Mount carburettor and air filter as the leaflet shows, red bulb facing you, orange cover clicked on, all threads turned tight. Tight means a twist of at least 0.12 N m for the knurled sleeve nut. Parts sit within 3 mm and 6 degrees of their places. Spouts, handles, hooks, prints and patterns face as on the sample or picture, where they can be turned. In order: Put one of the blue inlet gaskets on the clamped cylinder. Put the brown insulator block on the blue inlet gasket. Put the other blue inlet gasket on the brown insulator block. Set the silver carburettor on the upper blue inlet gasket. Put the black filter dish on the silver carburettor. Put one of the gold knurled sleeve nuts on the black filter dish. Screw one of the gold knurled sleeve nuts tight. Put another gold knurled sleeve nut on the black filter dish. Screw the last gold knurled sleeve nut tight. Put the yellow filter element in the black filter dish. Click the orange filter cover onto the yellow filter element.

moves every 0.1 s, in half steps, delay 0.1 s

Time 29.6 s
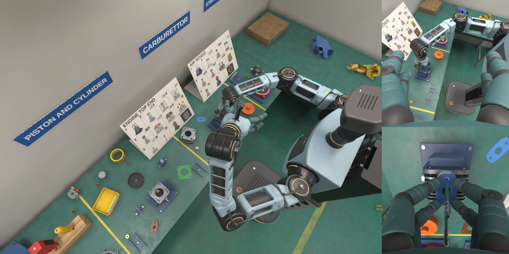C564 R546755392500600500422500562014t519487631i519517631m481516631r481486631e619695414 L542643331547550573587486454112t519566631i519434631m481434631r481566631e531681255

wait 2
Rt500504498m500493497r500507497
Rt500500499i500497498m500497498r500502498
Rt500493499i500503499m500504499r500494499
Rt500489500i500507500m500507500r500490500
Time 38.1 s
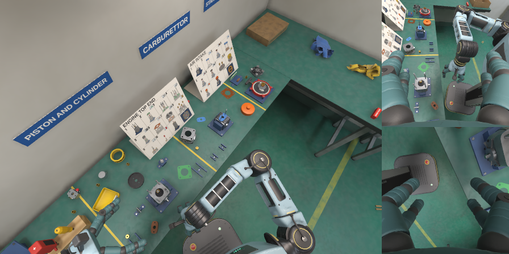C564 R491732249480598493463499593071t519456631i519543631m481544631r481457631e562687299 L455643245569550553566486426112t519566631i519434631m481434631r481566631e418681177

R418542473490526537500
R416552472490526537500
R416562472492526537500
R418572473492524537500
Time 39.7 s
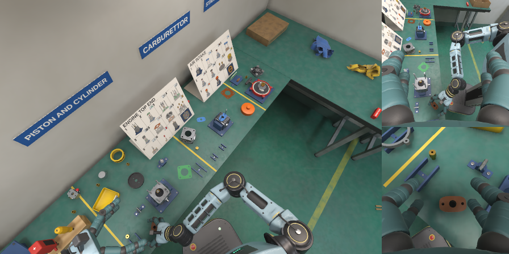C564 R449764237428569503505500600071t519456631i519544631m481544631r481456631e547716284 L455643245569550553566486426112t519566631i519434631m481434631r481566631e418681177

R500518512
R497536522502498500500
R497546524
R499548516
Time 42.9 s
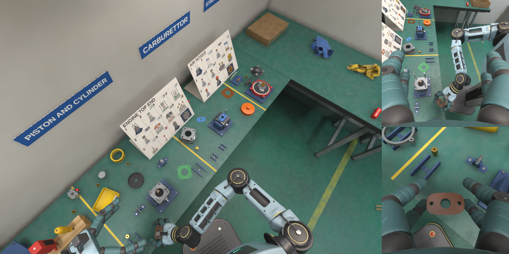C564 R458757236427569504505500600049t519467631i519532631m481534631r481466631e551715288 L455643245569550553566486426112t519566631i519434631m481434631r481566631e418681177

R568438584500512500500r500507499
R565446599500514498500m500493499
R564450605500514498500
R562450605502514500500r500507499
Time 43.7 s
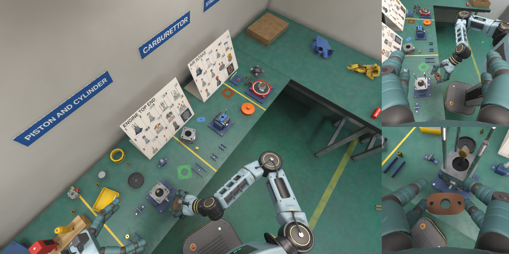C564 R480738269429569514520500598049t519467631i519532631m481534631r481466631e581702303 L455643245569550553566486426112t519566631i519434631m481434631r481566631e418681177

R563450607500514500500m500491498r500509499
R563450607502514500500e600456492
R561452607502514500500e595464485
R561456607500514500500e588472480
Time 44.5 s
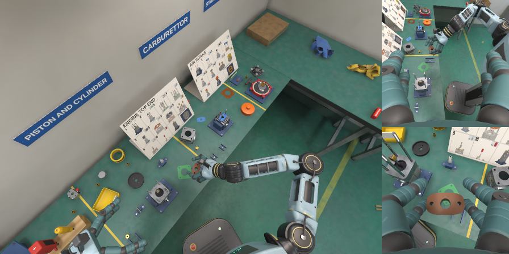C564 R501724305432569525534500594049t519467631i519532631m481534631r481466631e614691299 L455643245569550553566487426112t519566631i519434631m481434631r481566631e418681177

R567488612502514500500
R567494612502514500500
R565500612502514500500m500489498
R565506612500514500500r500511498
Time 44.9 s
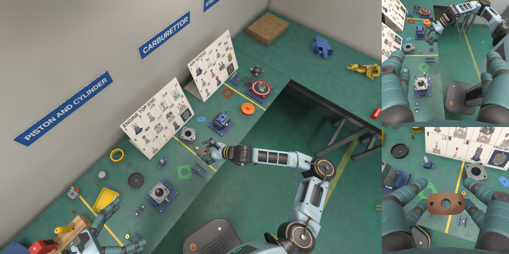C564 R514721328434569531542500591049t519467631i519532631m481534631r481467631e624690294 L455643245569550553566487426112t519566631i519434631m481434631r481566631e418681177

R565510612500516500500m500488498
R567512612502516500500
R567512610502514500500
R565514610502514498500
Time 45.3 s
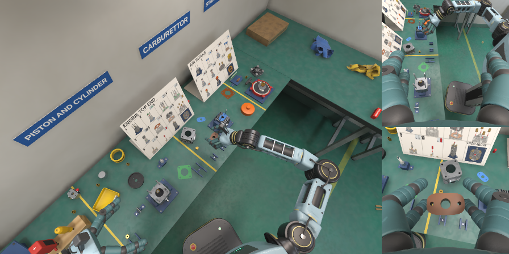C564 R524723345436569536549500587049t519467631i519532631m481534631r481466631e627691292 L455643246569550553566486426112t519566631i519434631m481434631r481566631e418681177

R565512610502514498500m500487498r500512498
R563514609500516500500
R563514609500516500500
R563512607502514500500
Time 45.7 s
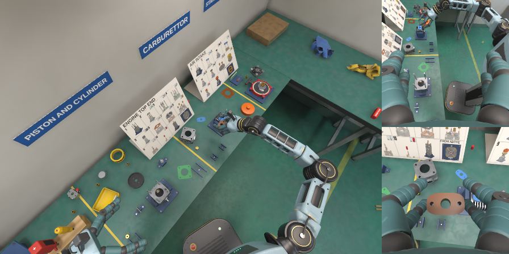C564 R535725365440569541556500583049t519467631i519532631m481534631r481466631e626692292 L455643245569550553566487426112t519566631i519434631m481434631r481566631e418681177

R557510598502512498500m500486498e467500520
R549510586502512498500r500513498
R539506567502510498500
R528504551502508500500
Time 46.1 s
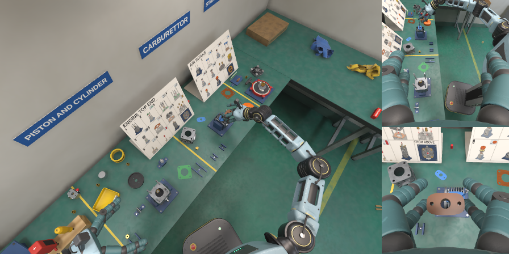C564 R546728383443569545562500578049t519467631i519532631m481534631r481466631e621693295 L455643246569550553566487426112t519566631i519434631m481434631r481566631e418681177

R517502528m500486498
R508500512
Rm500485498
Rr500514498
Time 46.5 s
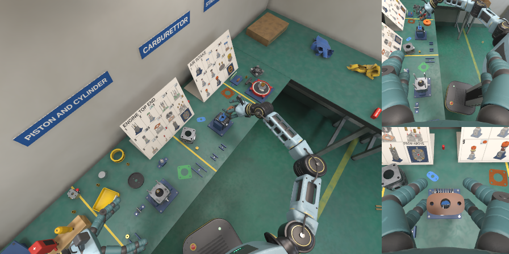C564 R550729390444568547565500576049t519467631i519532631m481534631r481466631e618693297 L455643246569550553566487426112t519566631i519434631m481434631r481566631e418681177

hold
Rm500485498
hold
R498498498
R497496495r500515497
Rm500485497
hold
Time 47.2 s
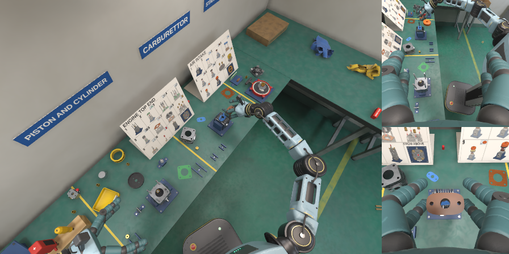C564 R550729390445568548565500576049t519467631i519532631m481533631r481466631e618693297 L455643246569550553566486426112t519566631i519434631m481434631r481566631e418681177

R500498498m500484497
Rr500516497
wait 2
R504498489
R508498481
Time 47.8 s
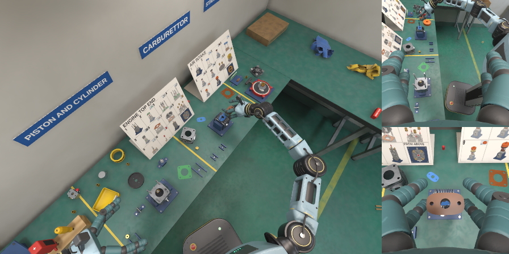C564 R549728390444568547565500576049t519467631i519532631m481533631r481466631e618693297 L455643246569550553566486426112t519566631i519434631m481434631r481566631e418681177

R508498483
Rr500517496
R501498494m500483496
Rr500517497
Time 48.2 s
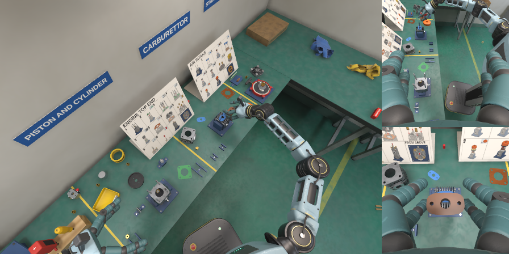C564 R551728388445568548565499576049t519467631i519532631m481533631r481466631e620693296 L455643245569550553566487426112t519566631i519434631m481434631r481566631e418681177

hold
R498498500
R488500508500502500500
R478502518
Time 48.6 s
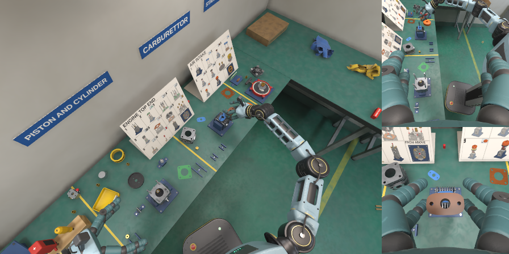C564 R550728388445568548565500576049t519467631i519532631m481533631r481466631e620693296 L455643246569550553566486426112t519566631i519434631m481434631r481566631e418681177

R468506524r500518496
R468508524m500483496
R476510517
R486512509
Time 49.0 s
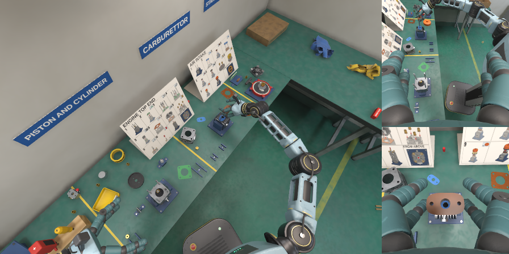C564 R546730392445569548565500576049t519467631i519532631m481533631r481466631e614694299 L455643246569550553566486426112t519566631i519434631m481434631r481566631e418681177

R495510503r500519496
Rm500482496
hold
hold
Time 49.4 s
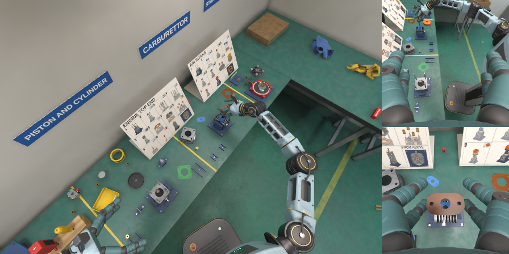C564 R544732394445568548565500576049t519467631i519532631m481533631r481467631e611694300 L455643245569550553566487426112t519566631i519434631m481434631r481566631e418681177

hold
R499500496
R499502496
R501504496r500520496
R500506498
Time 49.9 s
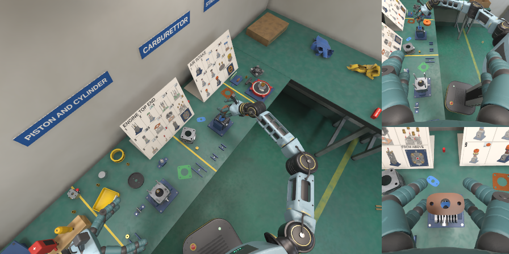C564 R544732394445568548565500576049t519467631i519532631m481533631r481467631e611695300 L455643245569550553566486426112t519566631i519434631m481434631r481566631e418681177

R500506498m500481496
R500504498
R500504498
R501504496
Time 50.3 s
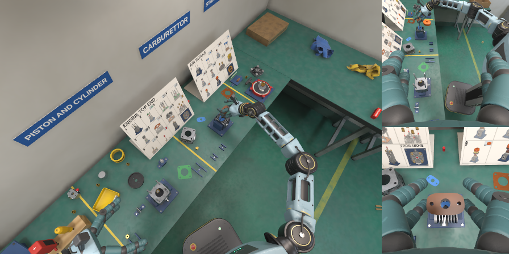C564 R544733394445568548565500576049t519467631i519532631m481533631r481467631e611695300 L455643246569550553566486426112t519566631i519434631m481434631r481566631e418681177

R501508496
R501510496
R500512498r500521496
R500512498
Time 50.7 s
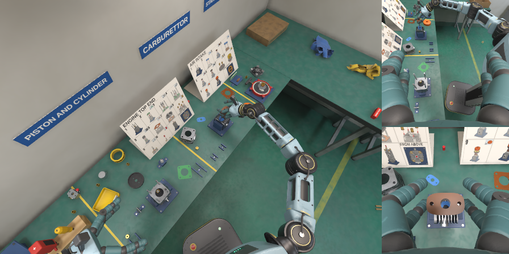C564 R544735394445568548565500576049t519467631i519532631m481533631r481467631e611696300 L455643245569550553566487426112t519566631i519434631m481434631r481566631e418681177

R500512498m500480496
R501512496
R501512496
R501512496
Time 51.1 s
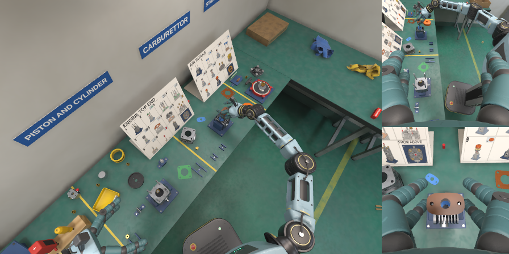C564 R544738394445568548565500576049t519467631i519532631m481533631r481467631e611697300 L455643246569550553566487426112t519566631i519434631m481434631r481566631e418681177

R500512498
R500512498
R500512498
R501512496r500522495
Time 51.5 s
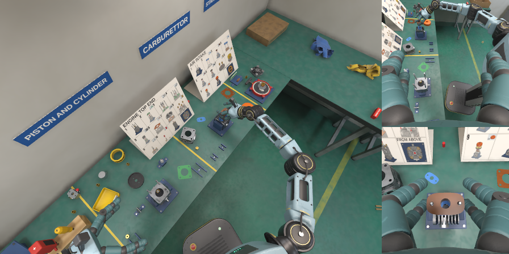C564 R544740394445568548565500576049t519467631i519532631m481533631r481467631e610697300 L455643245569550553566487426112t519566631i519434631m481434631r481566631e418681177

R501512496m500479495
R500512498
R500512498
R500512498
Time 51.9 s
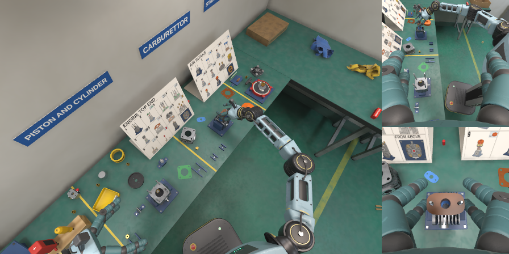C564 R544743394445568548565500576049t519467631i519532631m481533631r481467631e610698300 L455643246569550553566487426112t519566631i519434631m481434631r481566631e418681177

R501512496
R500514498
R500512498m500478495
R500512498
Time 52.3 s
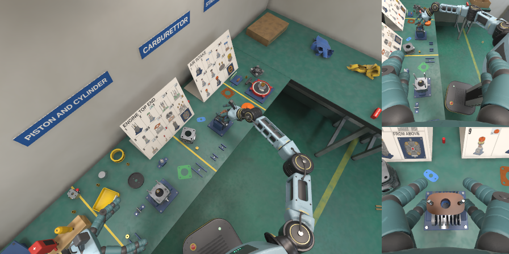C564 R544745394445568548565500576049t519467631i519532631m481533631r481467631e610699300 L455643246569550553566487426112t519566631i519434631m481434631r481566631e418681177

R501512496
R501512496
R500512498
R500512498
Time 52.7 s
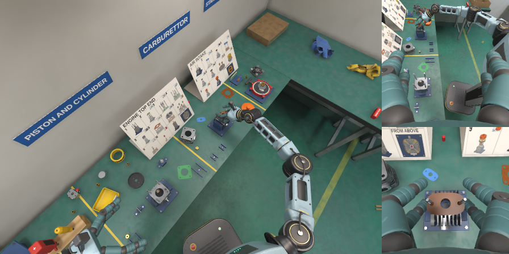C564 R544747394445568548565500576049t519467631i519532631m481533631r481467631e610700300 L455643245569550553566487426112t519566631i519434631m481434631r481566631e418681177

R500512498r500523495
R501512496
R500512498m500477495
R500512498
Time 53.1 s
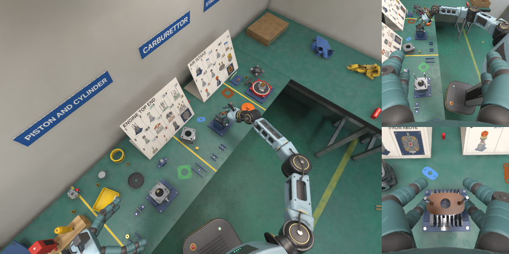C564 R544750394445568548565500576049t519467631i519532631m481533631r481467631e609701300 L455643245569550553566487426112t519566631i519434631m481434631r481566631e418681177

R500510498
R501510496
R500512498
R500500500r500523494
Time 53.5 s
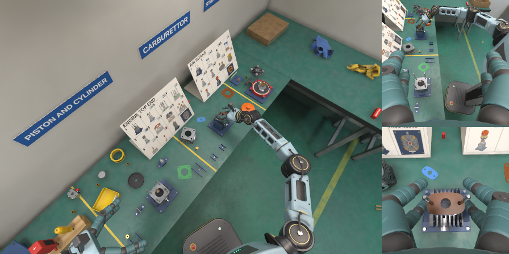C564 R544751394445568548565499576049t519467631i519532631m481533631r481467631e609702300 L455643245569550553566487426112t519566631i519434631m481434631r481566631e418681177

hold
Rm500476495
R502500498
hold
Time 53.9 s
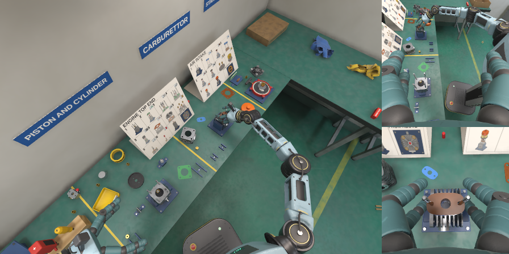C564 R543751394445568548565500576049t519467631i519532631m481533631r481467631e608702300 L455643245569550553566486426112t519566631i519434631m481434631r481566631e418681177

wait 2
Rt500496500i500504500m500479495r500520495
Rt500487500i500513500m500489498r500510498
Rm500491499r500507499
Rm500493499r500505499
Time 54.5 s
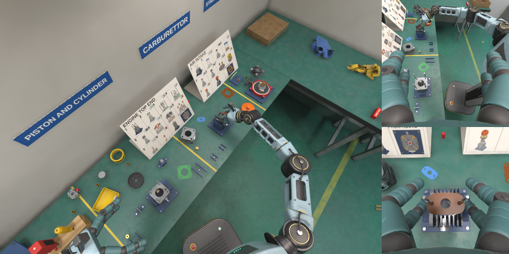C564 R544751394445568548565500576064t519459631i519539631m481534631r481466631e609702300 L455643245569550553566487426112t519566631i519434631m481434631r481566631e418681177

Rm500495500r500504500
R501500496m500498500r500502500
Rm500499500r500500501
Rm500501500r500498500
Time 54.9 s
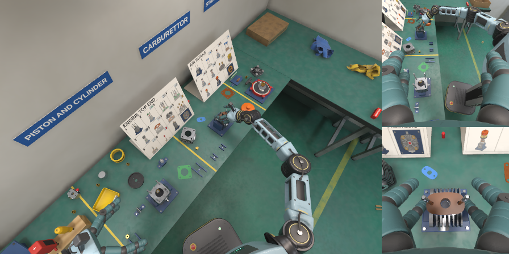C564 R544751394445568548565500576074t518455631i519545631m481534631r481465631e609702300 L455643245569550553566487426112t519566631i519434631m481434631r481566631e418681177

R500500498m500503500r500497500
Rm500505500r500495500
Rm500507500r500493500
Rm500508500r500493500
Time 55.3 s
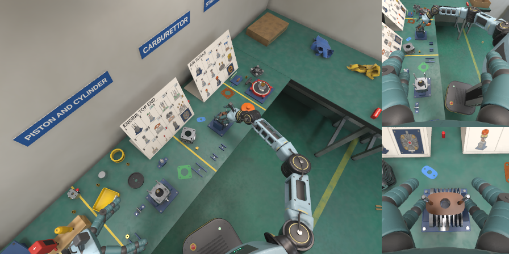C564 R544751394445568548565500576074t518455631i519545631m481538631r481461631e609702300 L455643246569550553566486426112t519566631i519434631m481434631r481566631e418681177

hold
hold
hold
hold
R500476498
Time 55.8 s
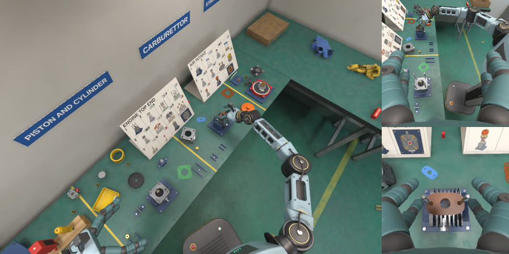C564 R544751394445568548565500576074t518455631i519545631m481544631r481456631e609702300 L455643245569550553566487426112t519566631i519434631m481434631r481566631e418681177

R501454496
R501434496
R501426496
R502424498
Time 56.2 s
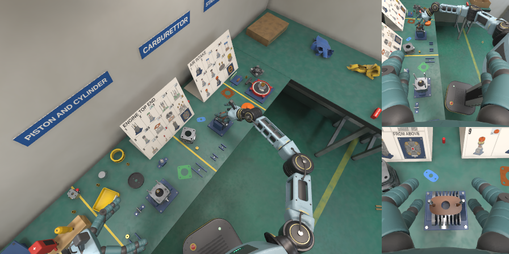C564 R544743394445568548565499576074t518455631i519545631m481544631r481456631e610700300 L455643245569550553566486426112t519566631i519434631m481434631r481566631e418681177

R501426496
R503428486
R508430473t500506500i500494500m500495500r500505500
R515434446t500512500i500487500m500489500r500511500
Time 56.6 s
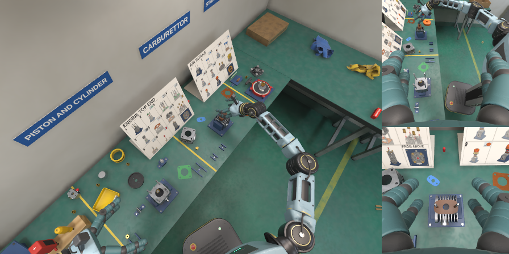C564 R544732393445568548565499576074t518455631i519545631m481544631r481456631e612695300 L455643246569550553566486426112t519566631i519434631m481434631r481566631e418681177

R522440423t500512500m500489500r500511500
R526446414t500512500i500488500m500489500r500511500
R525454417t500512500i500488500m500488500r500512500
R518462432t500502500i500498500m500498500r500502500
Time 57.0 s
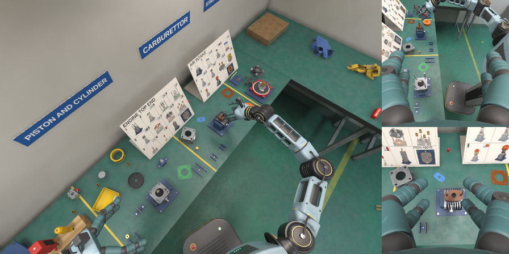C564 R548720380445568549566499575045t519470631i519531631m481532632r481468632e623691294 L455643245569550553566486426112t519566631i519434631m481434631r481566631e418681177

R513472448t500506499i500491499m500490498r500510498
R507482469t500504500i500495500m500494500r500506500
R503492484t500505499i500492498m500491498r500508498
Rt500511497i500483495m500483495r500517495
